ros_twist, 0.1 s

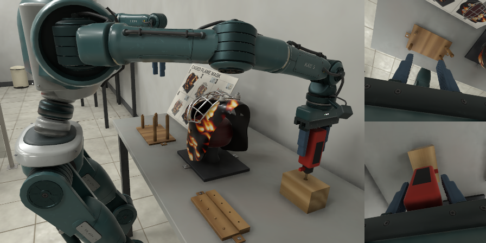R 614 -327 166, 1 -1 -100, -99 -11 -1, 60. L 345 300 271, 1 0 -100, 30 -95 0, 46. Base. Camera 66 -847 489, 30 89 -35, 95 -32 2

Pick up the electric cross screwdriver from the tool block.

right_twist: {linear: {x: 0.000, y: 0.000, z: 0.000}, angular: {x: 0.00, y: 0.00, z: 0.00}}
right_gripper: {position: 0.020}
left_twist: {linear: {x: 0.000, y: 0.000, z: 0.000}, angular: {x: 0.00, y: 0.00, z: 0.00}}
left_gripper: {position: 0.046}
cmd_vel: {linear: {x: 0.000, y: 0.000}, angular: {z: 0.00}}
